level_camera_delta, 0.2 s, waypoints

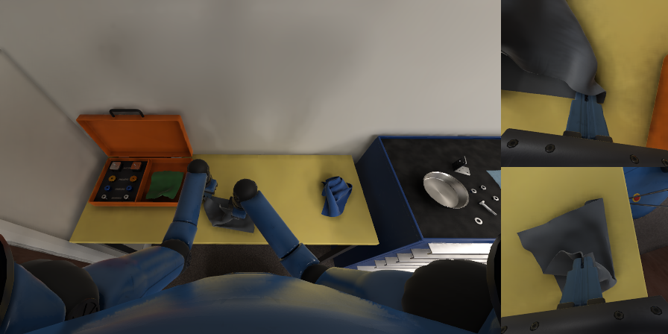R -47 804 294, -14 99 4, -22 0 -98, 2. L -193 873 408, 0 100 0, -97 0 26, 3. Base. Head 0 57. Camera 887, 0 84 54, 100 0 0

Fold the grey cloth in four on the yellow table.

R504495501500499501498 L498491497501492500503 B500500500
